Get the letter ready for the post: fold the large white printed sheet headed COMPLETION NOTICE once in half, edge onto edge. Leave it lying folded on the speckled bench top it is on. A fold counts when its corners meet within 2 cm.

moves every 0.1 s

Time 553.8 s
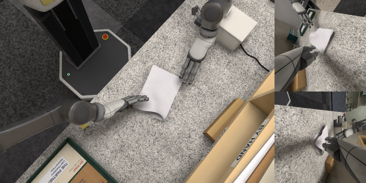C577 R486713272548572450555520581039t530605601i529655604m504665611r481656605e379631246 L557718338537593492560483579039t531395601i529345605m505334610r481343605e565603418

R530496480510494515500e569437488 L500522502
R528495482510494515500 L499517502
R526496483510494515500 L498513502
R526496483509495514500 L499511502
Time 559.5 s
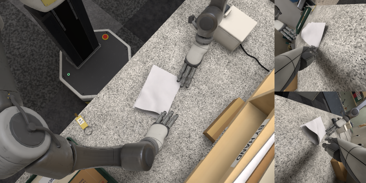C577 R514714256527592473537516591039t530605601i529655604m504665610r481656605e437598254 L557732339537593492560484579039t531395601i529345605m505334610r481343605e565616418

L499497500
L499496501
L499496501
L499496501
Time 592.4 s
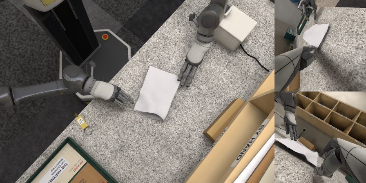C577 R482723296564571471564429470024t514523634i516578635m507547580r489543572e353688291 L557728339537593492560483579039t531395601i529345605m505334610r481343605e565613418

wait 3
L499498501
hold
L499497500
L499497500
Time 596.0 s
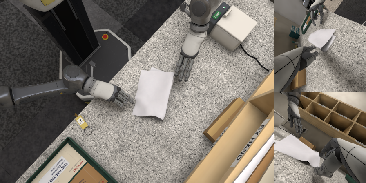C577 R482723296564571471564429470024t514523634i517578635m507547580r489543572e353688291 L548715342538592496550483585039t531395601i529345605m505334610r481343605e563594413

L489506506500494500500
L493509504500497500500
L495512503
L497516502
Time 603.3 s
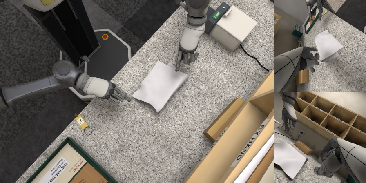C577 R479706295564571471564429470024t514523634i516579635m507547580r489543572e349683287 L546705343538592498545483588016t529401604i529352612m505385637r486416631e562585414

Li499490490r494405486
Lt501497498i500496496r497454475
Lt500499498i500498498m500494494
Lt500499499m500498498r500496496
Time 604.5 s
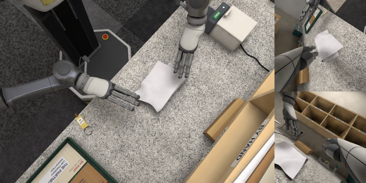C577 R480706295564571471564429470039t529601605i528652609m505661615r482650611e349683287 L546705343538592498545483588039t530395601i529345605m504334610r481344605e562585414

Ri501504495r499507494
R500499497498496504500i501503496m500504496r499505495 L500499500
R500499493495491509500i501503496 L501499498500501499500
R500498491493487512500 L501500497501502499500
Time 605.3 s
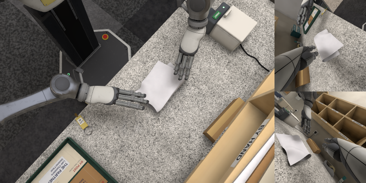C577 R480707289552582475584446501039t530604601i529652608m505666610r481656605e354666268 L547705341541591498548480586039t530395601i529345605m504334610r481344605e561584411

R504498492494487512500 L502499497500502499500
R505498492493487513500 L501500498501502499500
R505498492493487513500 L501500498501502499500
R505498492494487512500 L501500498501502499500
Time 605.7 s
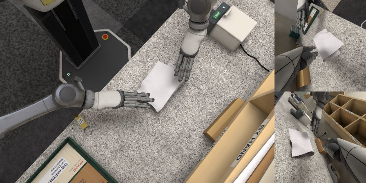C577 R482707286541588475591464522039t530604601i529652608m505666610r481656605e362650255 L548706340542591498550479584039t530395601i529345605m504334610r481344605e560584409

R506498493494487512500 L501500497500502499500
R507499493493487512500 L502499497500502498500
R508499493493487512500 L502499498500502498500
R508499492493488513500 L502499498501502499500
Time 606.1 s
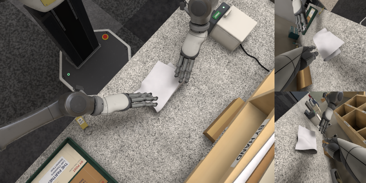C577 R485707282531591473589483542039t530604601i529652608m505666610r481656605e374635247 L549706338544590498552477582039t530395601i529345605m504334610r481344605e560584407

R509499493494488513500 L501500498501502499500
R509499493494487512500 L501500497501502499500
R509499494494487512500 L501499497500502499500
R509500494493488513500 L501499498500502499500
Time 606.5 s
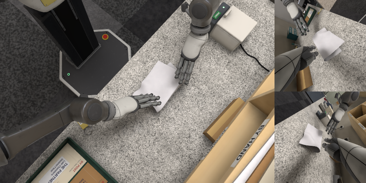C577 R488708278520593469581503559039t530604601i529652608m505666610r481656605e390618243 L550706336545589497554475581039t530395601i529345605m504334610r481344605e559583405

R510500494493488513500e553454501 L501500498500502499500
R511503493495491509500e546466504 L502500498501502499500
R512507492497495505500e533484504 L502499498501502499500
R512516492499498503500e524504503 L501499497501502498500
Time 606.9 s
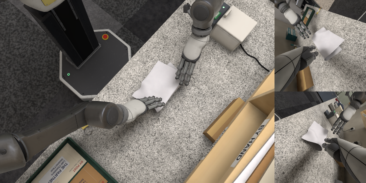C577 R493710275513592464572516567039t530604601i529652608m505666610r481656605e407605244 L551706335546589497556474579039t530395601i529345605m504334610r481344605e558583403

R512524492e519518502 L500500497500502498500e499502494
R510525494e514523502 L501499497500502499500
R507521496e510519502 L501499497501502499500
R503517498e504518501 L501500498501502499500
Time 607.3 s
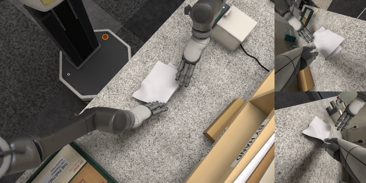C577 R497720272512593464572517567039t530604601i529652608m505666610r481656605e413612245 L552706334548588497558472577039t530395601i529345605m504334610r481344605e558582401

R501514499e502517501 L501500497501502499500
R500513499e502513501 L501500498501502499500
R501511499e505512502 L502498497500502498500
R500512500e505513502 L502500498500502498500
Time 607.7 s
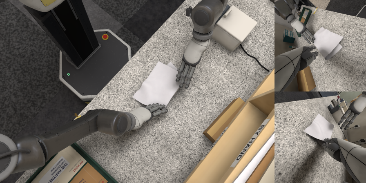C577 R498726271512593464572517567039t530604601i529652608m505666610r481656605e413618245 L553706332549587496559470575039t530395601i529345605m504334610r481344605e557582399

R501510500 L501500497501502499500
R501509500 L501499497501502499500
R500509499 L501499497500502499500
R500508499 L501499498500502499500
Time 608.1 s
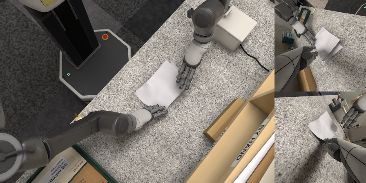C577 R498731270512593464572517567039t530604601i529652608m505666610r481656605e413622245 L554706330550586495561468573039t530395601i529345605m504334610r481344605e556582397

R500507500 L501500498501502499500
R500504501
L500499500500501499500
Ri501503496
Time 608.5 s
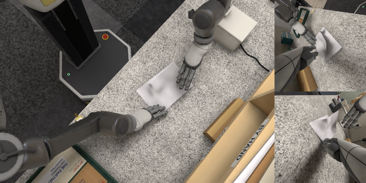C577 R498732270513593465572516567039t530604601i528654607m505666610r481656605e413624246 L554706330552586495562467571039t530395601i529345605m504334610r481344605e556582396

Ri501503495
Ri501503495
Ri501503495
Ri502503495
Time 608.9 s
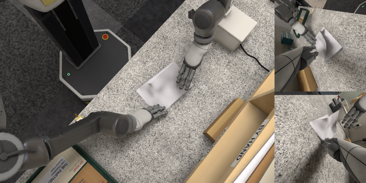C577 R498732270512593465572516567040t530605601i528655605m505666610r481656605e413624246 L554707330552586495562467571039t530395601i529345605m504334610r481344605e556582396

Ri502503494
Ri502504492 L500499502
Ri501505491
Ri500501497
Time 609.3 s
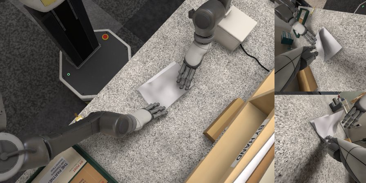C577 R498732270512593464572516567042t530605601i530659598m505666610r481656605e413624246 L554706330552586495562467571039t530395601i529345605m504334610r481344605e556582396

Ri499498504
Ri499495507
Ri499497505
hold
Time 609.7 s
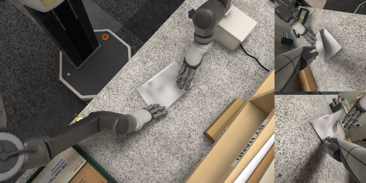C577 R498732270512593464572517567040t530605601i529656604m505666610r481656605e414624246 L554706330552586495562467571039t530395601i529345605m504334610r481344605e556582396

hold
Ri500499501
hold
hold
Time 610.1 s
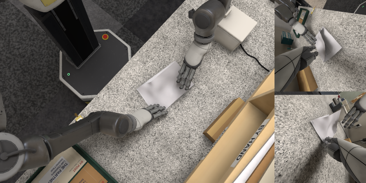C577 R499732270512593464572516567040t530605601i529655605m505666610r481656605e414624246 L554706330552586495562467571039t530395601i529345605m504334610r481344605e556582396

hold
hold
hold
hold
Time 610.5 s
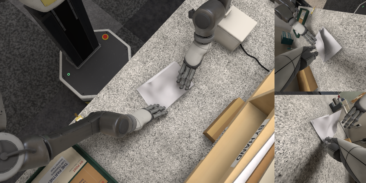C577 R498732270512593464572516567040t530605601i529655605m505666610r481656605e413624246 L554706330552586495562467571039t530395601i529345605m504334610r481344605e556582396

hold
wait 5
R499498501
R499497501
R500496501
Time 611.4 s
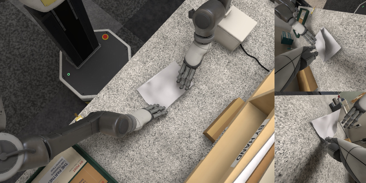C577 R498732270512593464572516567040t530605601i529655605m505666610r481656605e413624246 L554707330552586495562467571039t530395601i529345605m504334610r481344605e556582396

R500496501
hold
R499498501
hold
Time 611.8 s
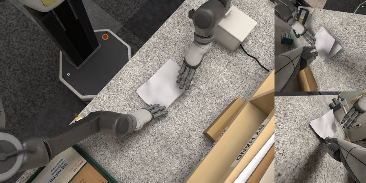C577 R499731270512593464572517567040t530605601i529655605m505666610r481656605e414623246 L554707330552586495562467571039t530395601i529345605m504334610r481344605e556582396

hold
hold
hold
hold
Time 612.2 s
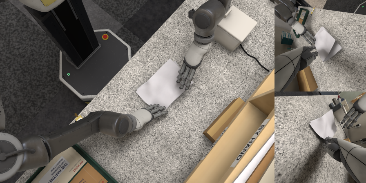C577 R498731270512593464572517567040t530605601i529655605m505666610r481656605e414623246 L554706330552586495562467571039t530395601i529345605m504334610r481344605e556582396

R500499502
hold
hold
hold
L495509493500501500500
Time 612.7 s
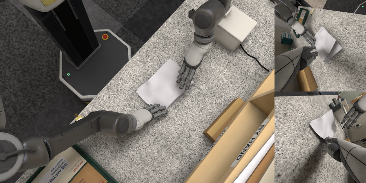C577 R499731271512593464572517567040t530605601i529655605m505666610r481656605e414623246 L554706330552586495562467571039t530395601i529345605m504334610r481344605e556582396

L491517485500502500500
L490521482500502500500
L492519485500502500500
L494516491500503500500
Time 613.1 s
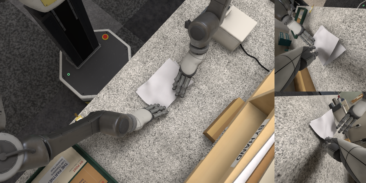C577 R499731271512593464572517567040t530605601i529655605m505666610r481656605e414623246 L551715323551586494564467569039t530395601i529345605m504334610r481344605e555590389

L497514497
L499513500499501500500
L500513500
L500512500
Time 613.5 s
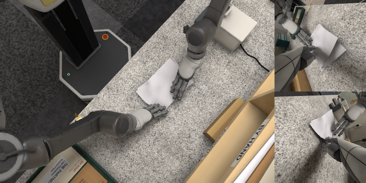C577 R499731271512593464572517567040t530605601i529655605m505666610r481656605e414623246 L551721322551586493565467568039t530395601i529345605m504334610r481344605e556596388

L500511500
L500509501
L500507501
L500505501
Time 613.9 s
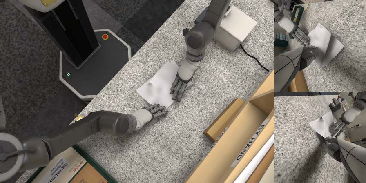C577 R499731271512593464572517567040t530605601i529655605m505666610r481656605e414623246 L551725321551586493565467568039t530395601i529345604m504334610r481344605e556601387

L501504501
L503503502500501501500
L506501504
L509501506499501501500
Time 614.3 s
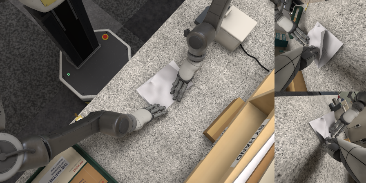C577 R499731271512593464572516567040t530605601i529655605m505666610r481656605e414623246 L552727322550586492566468568040t530395601i529345604m504334610r481344605e557603390

L510501507499501501500i500501501
L512500508500501501500
L512500509500501501500
L512501508499501501500
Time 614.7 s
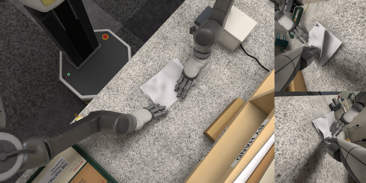C577 R499731271512593464572517567040t530605601i529655605m505666610r481656605e414623246 L557727325548587491568470567039t530395601i529345605m504334610r481344605e560606396

L512501507499502501500
L512501507500502501500
L511500506500502501500
L510501506499501502500
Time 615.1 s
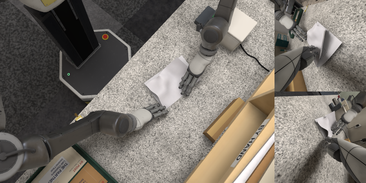C577 R499731271512593464572517567040t530605601i529655605m505666610r481656605e414623246 L562728327546588489570472565039t530395601i529345605m504334610r481344605e562609403

L510501505499502502500
L510501505
L509501504500502501500
L509501504500502502500i501501500
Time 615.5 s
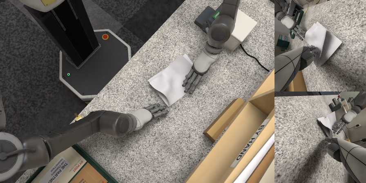C577 R499731271512593464572517567040t530605601i529655605m505666610r481656605e414623246 L566728329543589487573474563039t530395601i529345605m504334610r481344605e564613408

L510501504499502502500
L509502504499502502500
L509501504499502501500
L505500503
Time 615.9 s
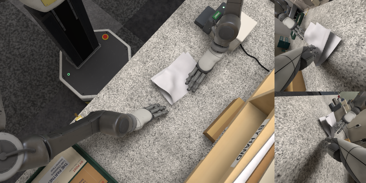C577 R499731271512593464572517567040t530605601i529655605m505666610r481656605e414623246 L569729330540590484575477562039t530395601i529346604m504334610r481344605e564617413

Li500500501
hold
hold
Li499500500
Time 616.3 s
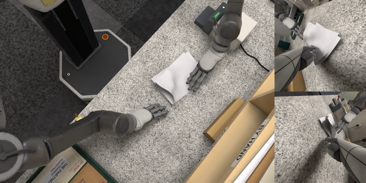C577 R499731271512593464572517567040t530605601i529655605m505666610r481656605e414623246 L570729330540590484576478561039t531395601i529346605m504334610r481344605e564617414

hold
Lm501501500
hold
hold
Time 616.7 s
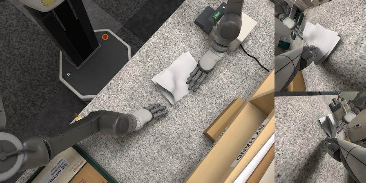C577 R499731271512593464572517567040t530605601i529655605m505666610r481656605e414623246 L571729330540590484576478561039t531395601i529345605m504335610r481344605e564617414

Li500499500
Lm501500501
hold
Li500499499
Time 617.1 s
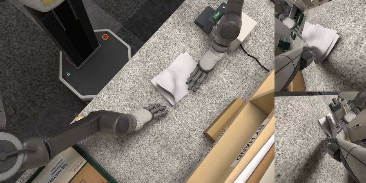C577 R499731271512593464572517567040t530605601i529655605m505666610r481656605e414623246 L571729330540590484576478561040t531395601i529345604m505334610r481344605e564617414

Li500501500m501501501
Li500501500
hold
hold
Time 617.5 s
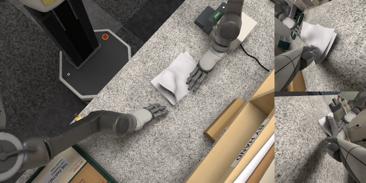C577 R499731271512593464572517567040t530605601i529655605m505666610r481656605e414623246 L570729330540590484576477561039t531395601i529345604m505335610r481344605e564617413

hold
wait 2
R498493501
R498486501
R498483501 Lm499500500
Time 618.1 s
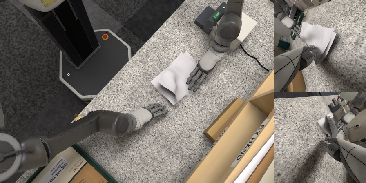C577 R498728271512593464572517567040t530605601i529655605m505666610r481656605e413620245 L570729330540590484576477561039t531395601i529345604m505335610r481344605e564617413

R497483501500501500500
R497484501
R498485500 L499499500
R498486500500501500500 L496499498m501500500
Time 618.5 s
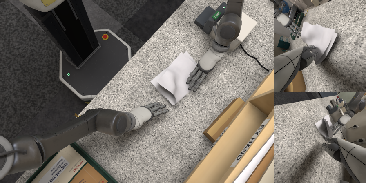C577 R498722271512593464573516567040t530605601i529655605m505666610r481656605e412615245 L570729330540590484576477561039t531395601i529345604m504335610r481344605e564617413

R498486500 L492499495
R498487501 L489499494
R498488501 L489499493
R498489500500501500500 L490499493
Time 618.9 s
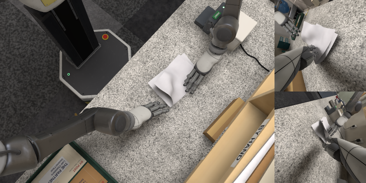C577 R497716271512593464573516566040t530605601i529655605m505666610r481656605e411610244 L567729328540590484576477561039t531395601i529345604m505334610r481344605e564617410

R498490500 L489499493
R499490500 L489499494
R499491500500501500500 L490499494
R499492501 L490499494
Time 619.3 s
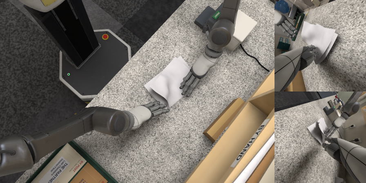C577 R497713270511593464574516565040t530605601i529655605m505666610r481656605e410607244 L563729325540590484576477561039t531395601i529345604m505334610r481344605e563616407

R499492501 L490499494
R499493500 L490499494
R498494500499501500500 L489500494
R498495500 L489500494
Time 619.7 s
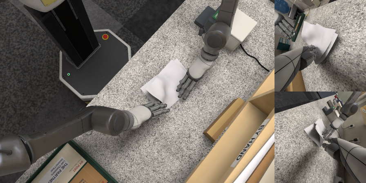C577 R497710270511592464575516564040t530605601i529655605m505666610r481656605e410604244 L559729322540590484576477561039t531395601i529345604m505334610r481344605e562615403

R499495500500501500500 L490499494
R500496499 L490499494
R501496498 L490499493
R502497497 L490499493
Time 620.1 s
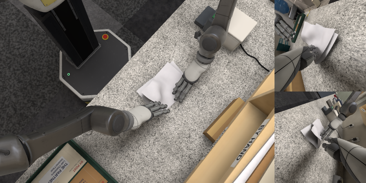C577 R497708269511593464575516564040t530605601i529655605m505666610r481656605e410603244 L555729319540590484576477561039t531395601i529345604m505334610r481344605e561615399

R502497497 L490499494
hold
hold
hold
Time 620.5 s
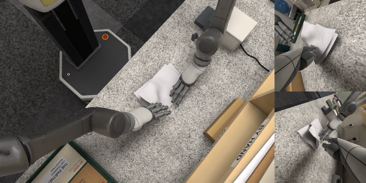C577 R497708268511593464575516564040t530605601i529655605m505666610r481656605e410602245 L552729317540590484576477561039t531395601i529345604m505334610r481344605e560614397

hold
R500499501
hold
R503503504497499501500
R509508510492497504500
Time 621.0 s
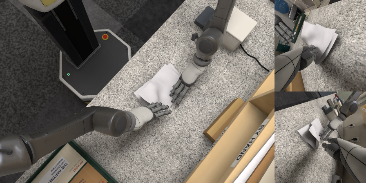C577 R498709269510592461574519564040t530605601i529655605m505666610r481656605e411602245 L552729317540590484576477561039t531395601i529345604m505334610r481344605e560614397

R510512512490496505500e536500508
R507512509492496503500e528502507
R501512504495498502500e515509504
R497511501e506510501
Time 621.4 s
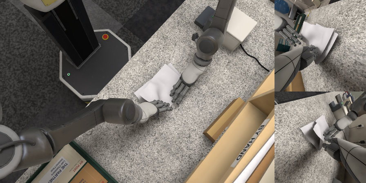C577 R501714271507588452571529564040t530605601i529655605m505666610r481656605e422604247 L553730317540590484576478561039t531395601i529345604m505334610r481344605e560614397

R495511499500500500500 L498499500
R496510499
R497510499501500499500
R497509499502500499500 L500499501
